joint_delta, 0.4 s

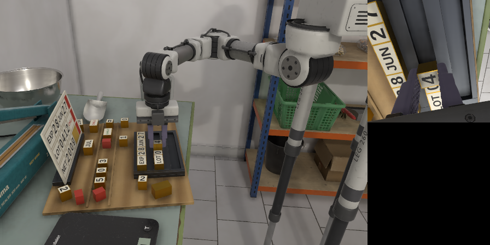R joints 68 86 -89 127 88 -92 -31, 624 -25 63, 0 2 -100, -100 1 0, 24. Torso joints 658. Base. Camera 669 707 521, -14 -87 -47, -99 14 3

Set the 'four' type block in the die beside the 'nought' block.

R498486478500475511502511 B500500500
